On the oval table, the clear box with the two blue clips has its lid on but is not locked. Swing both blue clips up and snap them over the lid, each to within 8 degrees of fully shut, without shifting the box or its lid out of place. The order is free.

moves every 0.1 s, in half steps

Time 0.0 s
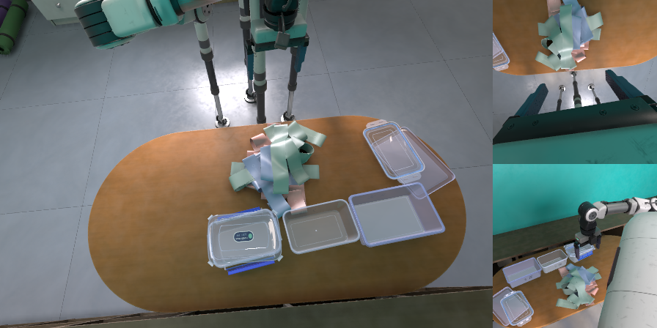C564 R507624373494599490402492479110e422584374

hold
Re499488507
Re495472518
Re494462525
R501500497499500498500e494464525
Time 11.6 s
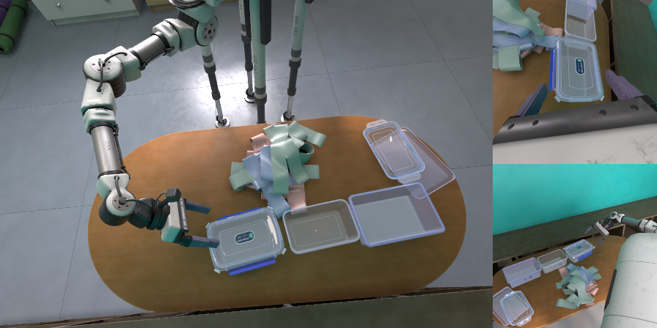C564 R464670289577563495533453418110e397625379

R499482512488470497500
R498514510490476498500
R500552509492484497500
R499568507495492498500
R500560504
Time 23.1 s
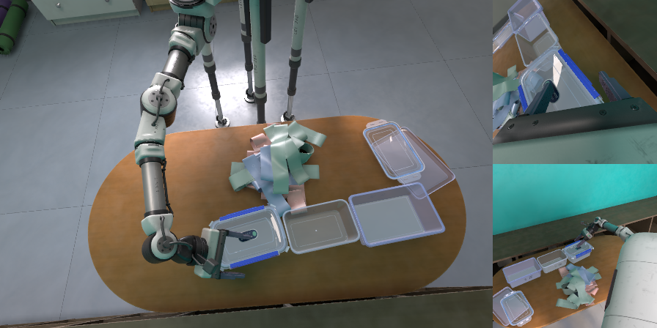C564 R484685271577564497480518404095e430640362

R499512494
R497492493
R497470493
R498450495490496502500
R497448497490494502500
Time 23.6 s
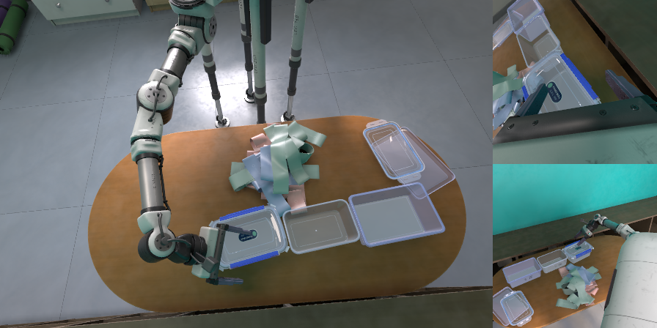C564 R483679270575566495482513403110e429636363

R497466497494496501500
R499488498
hold
hold
R490490511496500502500e472470511
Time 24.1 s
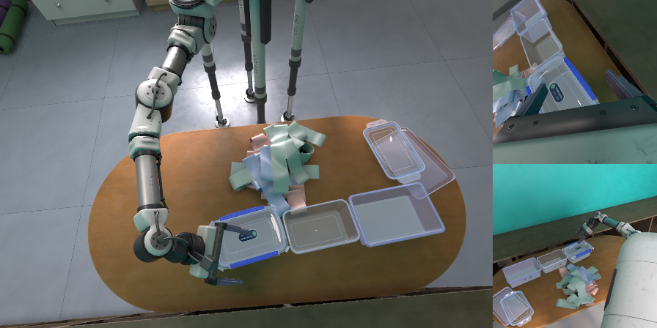C564 R483676270575566494483511402110e429634363

R478476523495502504500e443448524
R462460537494504505500e419434539
R457454546492502506500e418428548
R452450548490502507500e424426556
R454450549493502508500e436434557
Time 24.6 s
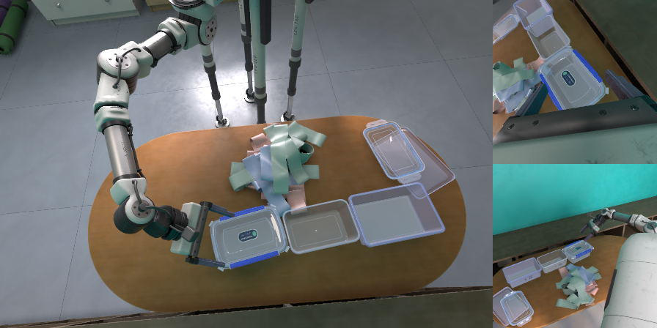C564 R473665280571569487480503402110e411617373

R463460541494502507500e450458545
R475472527495502504500e460482533
R488486512
R495496504
hold
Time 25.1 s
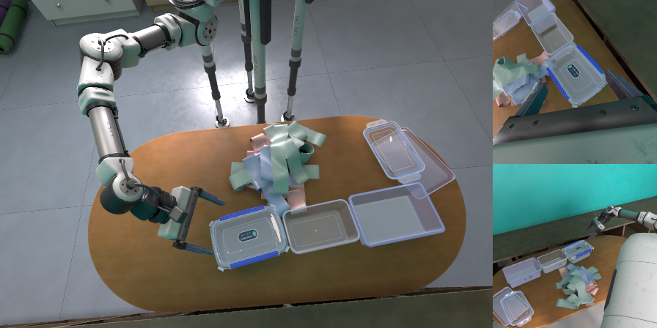C564 R468660285569571485479500402110e402611380

hold
hold
hold
hold
hold
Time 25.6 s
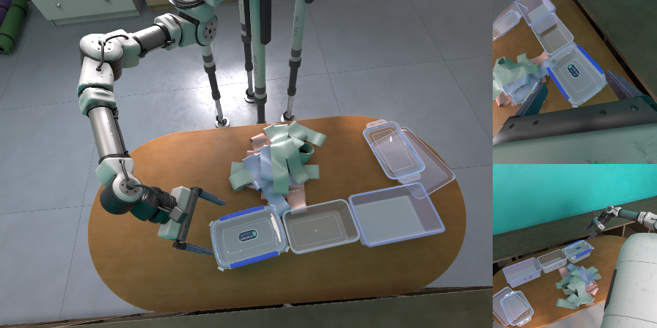C564 R468660285569571485479500402110e402611380

hold
hold
hold
hold
hold
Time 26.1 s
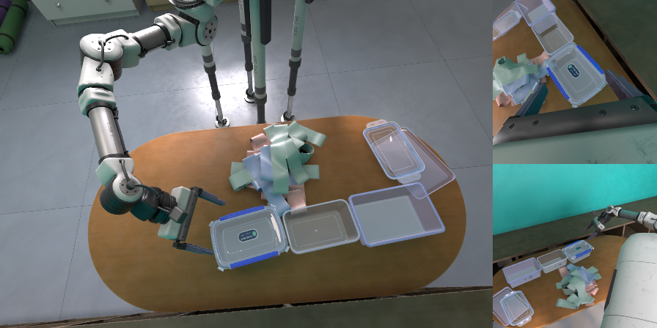C564 R468660285569571485479500402110e402611380

done
